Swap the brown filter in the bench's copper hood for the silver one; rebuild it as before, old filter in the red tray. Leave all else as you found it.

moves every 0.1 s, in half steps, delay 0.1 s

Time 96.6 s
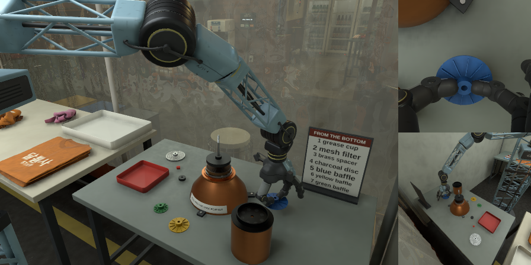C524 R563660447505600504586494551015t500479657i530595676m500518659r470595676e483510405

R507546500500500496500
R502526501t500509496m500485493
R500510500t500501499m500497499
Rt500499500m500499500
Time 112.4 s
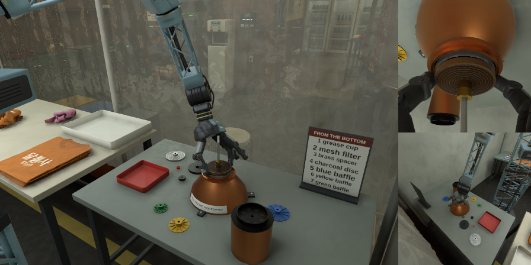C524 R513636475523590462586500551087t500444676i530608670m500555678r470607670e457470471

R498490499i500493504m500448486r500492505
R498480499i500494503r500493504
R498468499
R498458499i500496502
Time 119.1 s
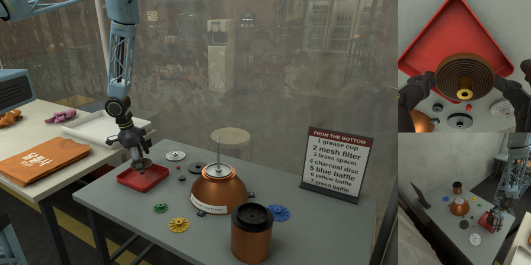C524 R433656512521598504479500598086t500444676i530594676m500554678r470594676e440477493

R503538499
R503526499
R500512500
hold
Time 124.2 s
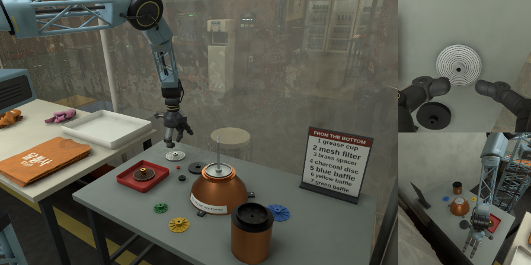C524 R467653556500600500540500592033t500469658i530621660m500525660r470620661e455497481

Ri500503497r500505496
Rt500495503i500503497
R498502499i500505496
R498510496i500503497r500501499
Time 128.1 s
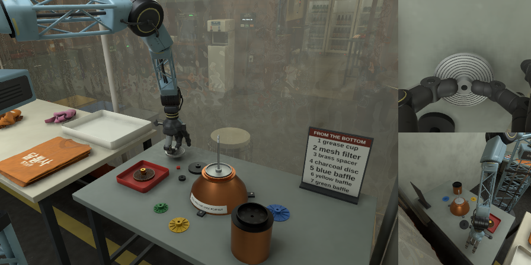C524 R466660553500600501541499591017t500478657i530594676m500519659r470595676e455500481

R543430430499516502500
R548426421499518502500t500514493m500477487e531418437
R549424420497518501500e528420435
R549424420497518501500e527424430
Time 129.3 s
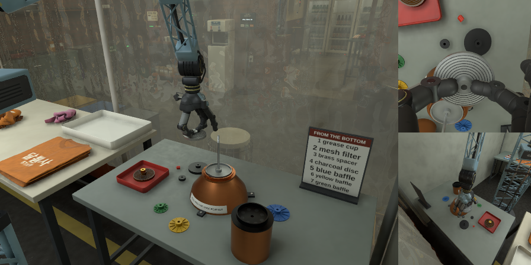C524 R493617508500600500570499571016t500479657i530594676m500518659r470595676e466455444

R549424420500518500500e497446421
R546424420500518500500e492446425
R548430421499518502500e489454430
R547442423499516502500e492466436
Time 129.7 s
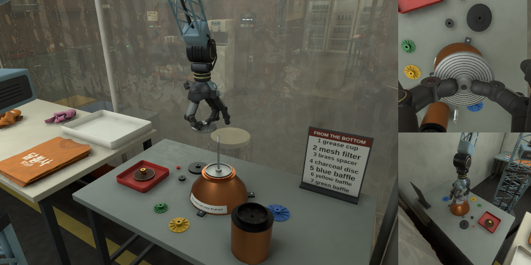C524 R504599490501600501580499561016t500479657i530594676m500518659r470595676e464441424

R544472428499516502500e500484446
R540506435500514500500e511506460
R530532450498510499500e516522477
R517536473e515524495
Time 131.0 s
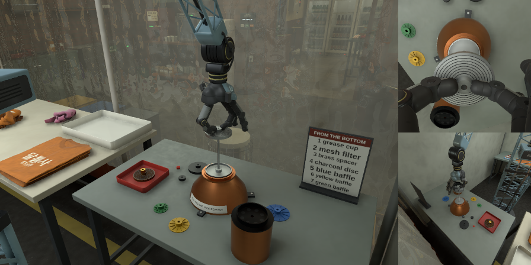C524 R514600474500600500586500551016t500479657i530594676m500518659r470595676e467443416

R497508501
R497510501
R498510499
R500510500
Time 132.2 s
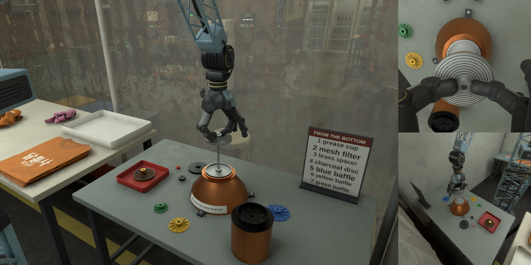C524 R514606474500600500586500551016t500479657i530594676m500518659r470595676e468446417

R498512499
R500510500
R500508500
R500508500
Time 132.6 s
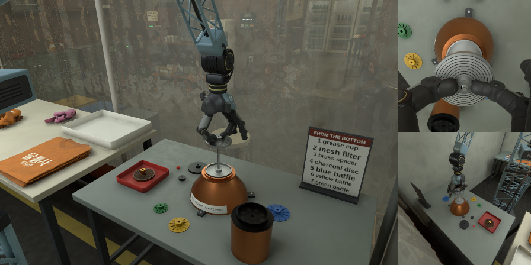C524 R514609474500600500586500551016t500479657i530594676m500518659r470595676e469448418

R499506502
hold
hold
R500500500498500499500
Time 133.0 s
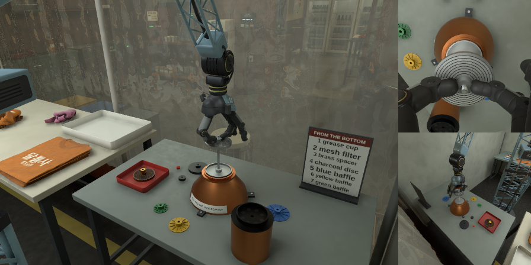C524 R514610474500600500586500551016t500479657i530594676m500518659r470595676e469449419

R500506500497500498500t500512495m500480489
R499512502491500495500t500510496m500482491
R497522501486500492500t500509497m500484492
R499530502481500489500t500508497m500486493e485510582
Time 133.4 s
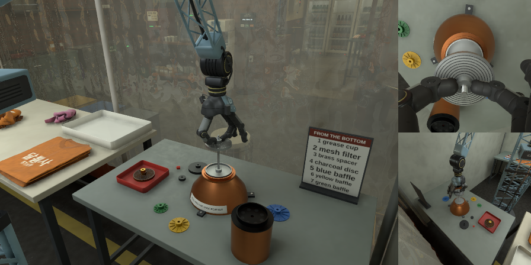C524 R514612474502600496586500550016t500479657i530594676m500518660r470595676e469449422

R500536500478500486500t500507497m500487493e483516593
R500538500476500485500e479522600
R497536501476500485500m500488494
R497536501476500485500t500507497
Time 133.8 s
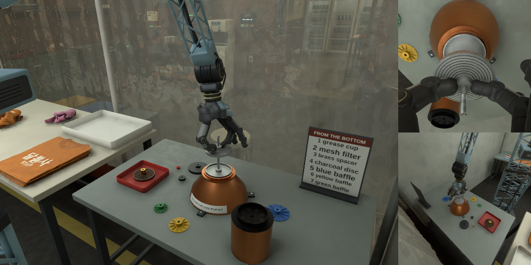C524 R514619474511598482586500550017t500478658i530594676m500518660r470595676e466452439

R500536500476500485500
R498538499475500487500t500506497m500489494
R497536501478500486500
R497534501480498488500m500489495
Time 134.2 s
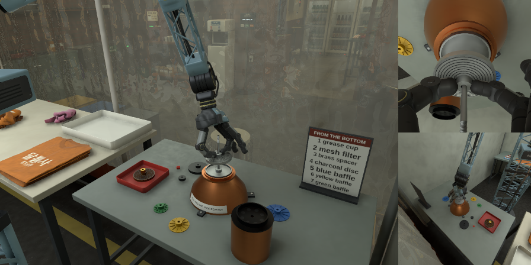C524 R514626474519592467587500550017t500478658i530594676m500518660r470595676e461459457

R498538499486498492500
R498544499491500495500e498546529
R498540499e503534514
R498528499t500505498m500492496e502522508
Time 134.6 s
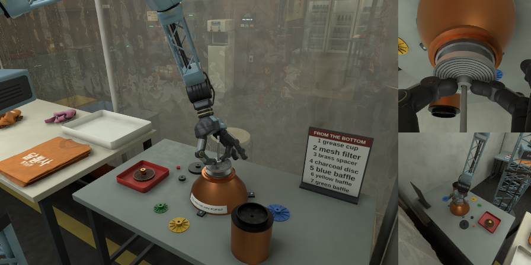C524 R514634473524588459586500550017t500478658i530594676m500518660r470595676e458468468

Rt500502499m500497499e500508504
Rt500499500m500500501
R500502500m500501500
Rt500499500
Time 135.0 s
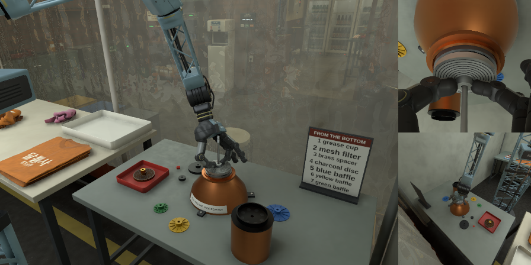C524 R514636473524588459586500550018t500478658i530594676m500519660r470595676e459471469

Rt500498500m500501499
Rt500496501m500502500
Rt500492501i500510495m500507500r500510495
Rt500491501i500520489m500508500r500519489
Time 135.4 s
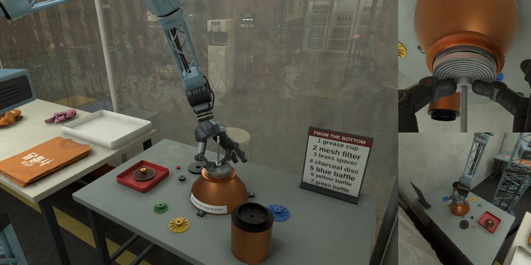C524 R514636473524588459586500550022t500476657i530594676m500521660r470595676e459471469

Rt500492501i500520489m500508500r500520488
Rt500494501i500518488m500503500r500519487
Rt500495501i500512491r500513490
Ri500508493r500509493
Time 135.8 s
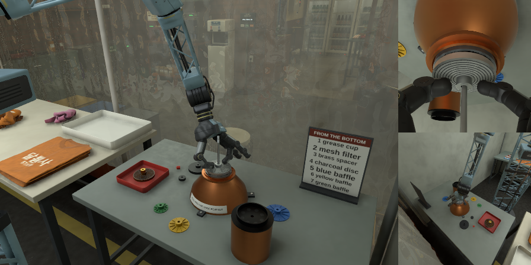C524 R514636473524588459586500550036t500469657i530617663m500528660r470618663e459471469

Rt500500501i500506495r500505496
Rt500504500i500502498m500498499
Rt500507499i500496503m500494498r500495504
Rt500509498i500493506m500490496r500493506
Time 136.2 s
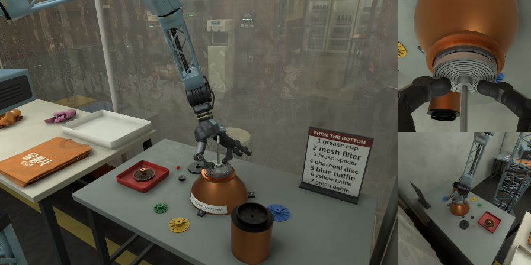C524 R514636473524588459586500550035t500469657i530624658m500528659r470624657e459471469

Ri500492506m500491497r500493506
Rt500497501i500504496m500505502r500504497
R498492503t500492502m500510504r500506495
R494480510m500511504
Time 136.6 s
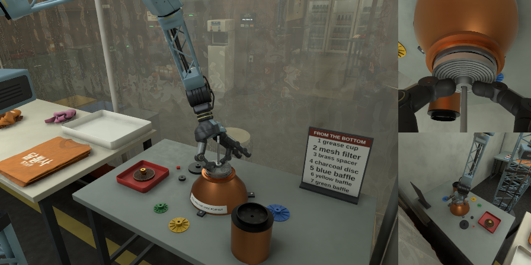C524 R514636473524588459586500550029t500472657i530621659m500525659r470623659e459471469

R488456520m500505501
R481436528500498500500t500502500m500498500r500502498
R468438534503492502500t500503500i500501500
R452460536505484503500
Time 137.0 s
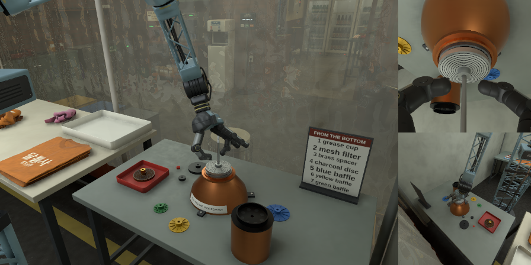C524 R511627478525588460586499551036t500469658i530624657m500529660r470623659e456464470

R429492536508472507500e472460511
R410512541510462511500
R396524540513454513500
R391526544514452516500
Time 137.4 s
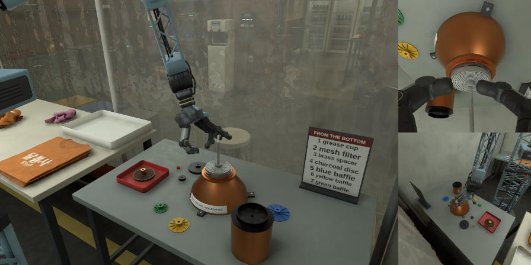C524 R497626486527592471573500568032t500471658i530625657m500527660r470623659e450456472

R391530544511450516500e462488535
R394530543511450516500e464496536
R395532541510452518500e463502541
R395534541509452520500e461508544
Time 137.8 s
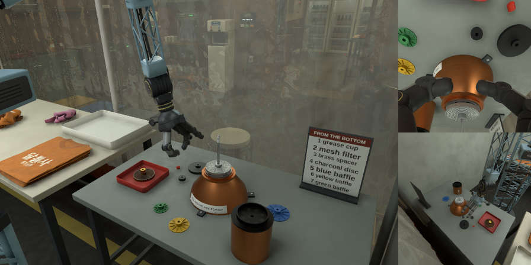C524 R475632495525596488545500589032t500471658i530625657m500527660r470623659e441453481

R397538543506452520500
R398540541505452519500e493522519
R400540542503452518500e520528498
R400540542502452520500e540538484
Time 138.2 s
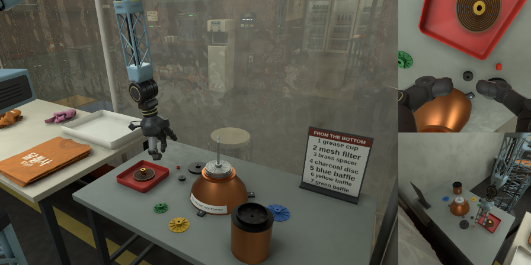C524 R454639504514599498513500599032t500471658i530625657m500527660r470623659e434456489

R407538542500454519500e531540491
R418536539500460519500
R441534527500472512500
R468532514500484507500
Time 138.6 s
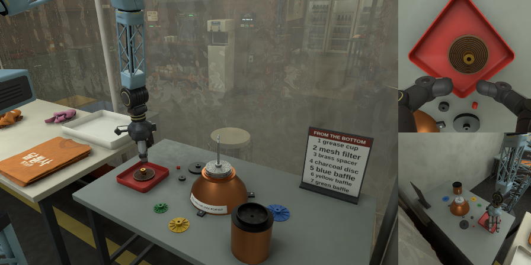C524 R436647512502600500482500598032t500471658i530625657m500527660r470623659e440463487

R488522504
hold
hold
hold
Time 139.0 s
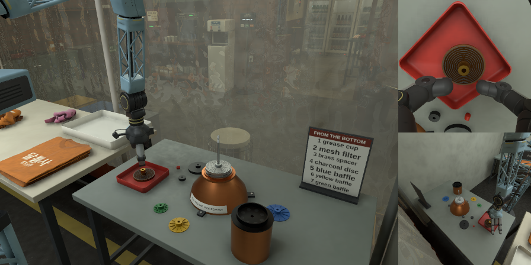C524 R433651513500600500478500598032t500471658i530625657m500527660r470623659e441468489

hold
R502508501504500500500e505508499
R500516500508500502500
R498524496510500503500
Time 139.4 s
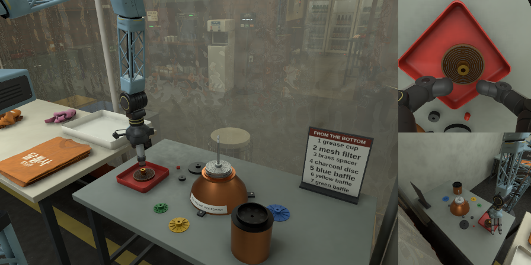C524 R434651513500600502478498598032t500471658i530625657m500527660r470623659e441468489

R498528496510500503500e566540446
R499532497512500503500e581554428
R500538500e573564434
R499542502e550562456
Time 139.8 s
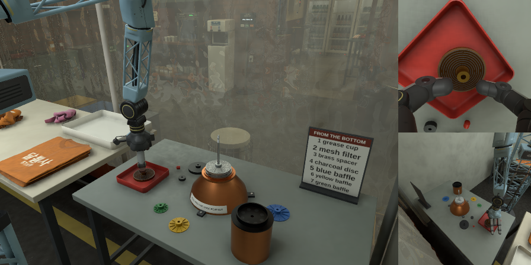C524 R433657512498600509478491597032t500471658i530625657m500527660r470623659e451476481

R499536502503500499500e527546479
R500524500e512530491
R500510500e505514496
Re506508494
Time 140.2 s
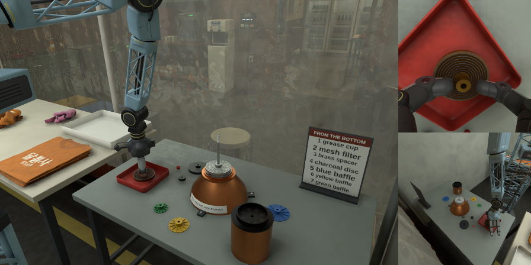C524 R433664513498599510478490597032t500471658i530625657m500527660r470623659e458485476

hold
Rm500498500r500502498
Rt500503500m500495500
R500500500
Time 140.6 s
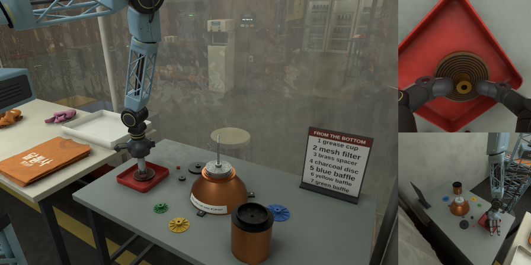C524 R433664513498599510478489597031t500471658i530625657m500526660r470622659e458486475

Rt500504500m500495500
Rt500504500m500495500
Rm500495500
Rt500504500m500495500
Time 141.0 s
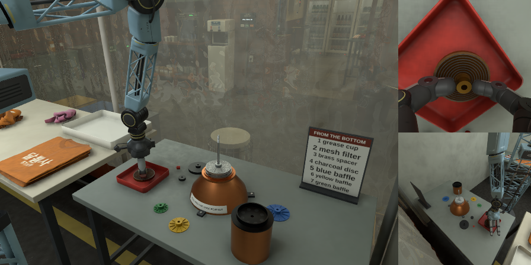C524 R433664513498599510478489597021t500475658i530625657m500520660r470622660e458486475

Rt500504500m500495500
Rt500500499m500499499
Rt500503497i500498502m500493496r500501499
Rt500507495i500494505m500487492r500497502
Rt500509495i500491508m500485492r500493505
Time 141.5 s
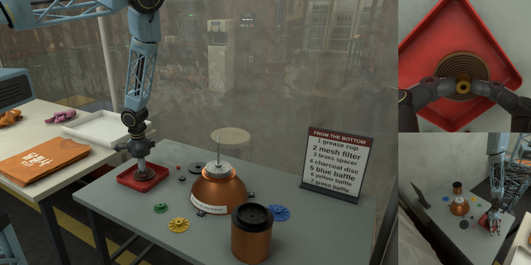C524 R433664513498599510478489597017t500477658i530625657m500517660r470622660e458486475

R500498500i500492507r500492506
R500494500t500510496i500492506m500485493r500495504
R500490500i500492506r500498501
R500486500i500494504
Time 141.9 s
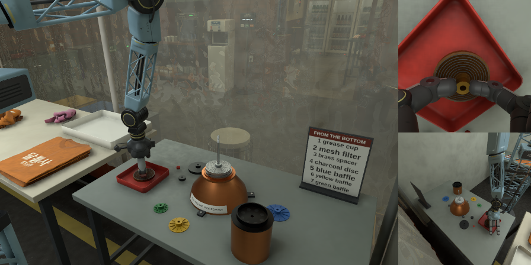C524 R433664513498599510478489597014t500478657i530615665m500515659r470609670e458486475

R500486500i500498501
R500486500r500502499
R500488500
R500492500
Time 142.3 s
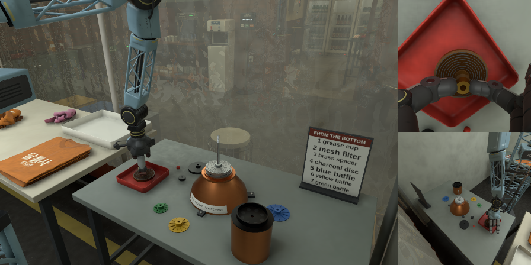C524 R433661513498599510478489597014t500478658i530604673m500516659r470604673e458483475

hold
hold
R500498500
R500486500
R504472498500502500500
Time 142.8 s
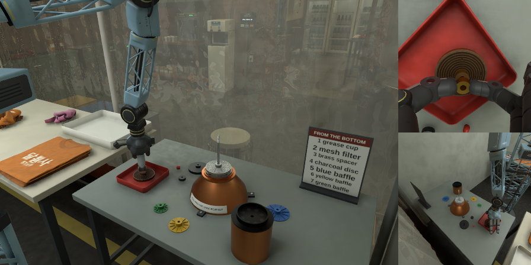C524 R433660513498599510478489597014t500478658i530603673m500516659r470607671e458482475

R520454491500510500500
R540442480499518502500
R564434469499528502500
R579436462500536500500e495426466
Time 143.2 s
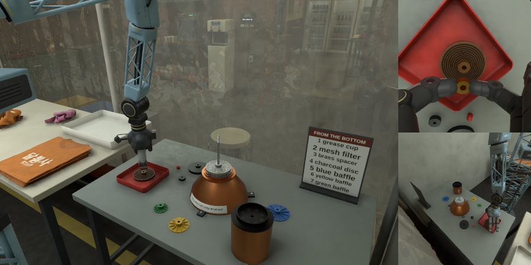C524 R437652511499599510484489598014t500478658i530603673m500516659r470607671e457473472

R588438460500540500500e490426470
R587440457500538500500e473426491
R577446465500534500500e481438486
R565454470500530500500
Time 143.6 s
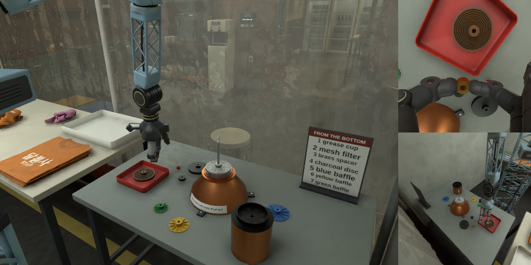C524 R454639503501599511510489599014t500478658i530603673m500516659r470607671e456458466

R563458470498528499500e523470435
R573450465498532499500e530470420
R582442461500536500500e527462409
R587438457500538500500e528466400
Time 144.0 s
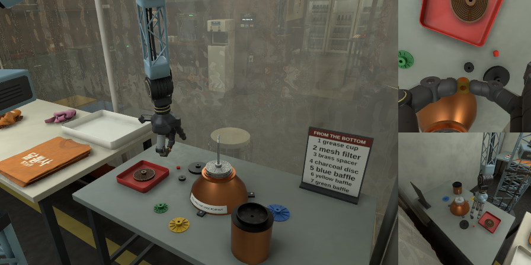C524 R467630497504599510530489595014t500478658i530603673m500516659r470607671e458451455

R588440455499540502500e526474399
R589438458499540502500e520474402
R590438459500540500500e513474410
R589438458500540500500
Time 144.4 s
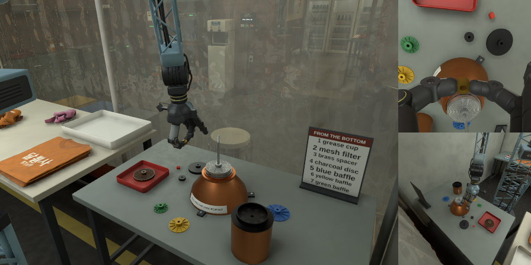C524 R485617488506600508555490583014t500478658i530603673m500516659r470607671e463444436

R589438458500540500500
R588440460500538500500
R581444463501536498500
R568458469501530498500
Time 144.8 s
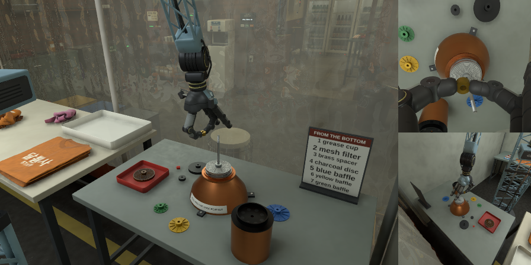C524 R503605480508600506575490565014t500478658i530603673m500516659r470607671e464439421

R551476475500522500500e503498472
R530500485500512500500e509510485
R516516493500506500500
R503516499
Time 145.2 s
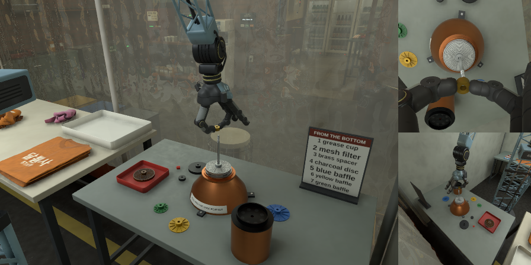C524 R514600474509599505585490551014t500478658i530603673m500516659r470607671e464439415

hold
hold
hold
R500502500
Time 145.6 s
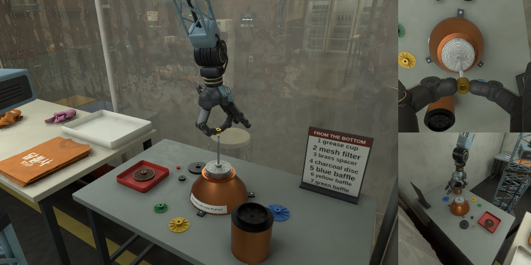C524 R514602474509599505586490551014t500478658i530603673m500516659r470607671e465440416

R500506500
R500508500
R500510500
R500510500
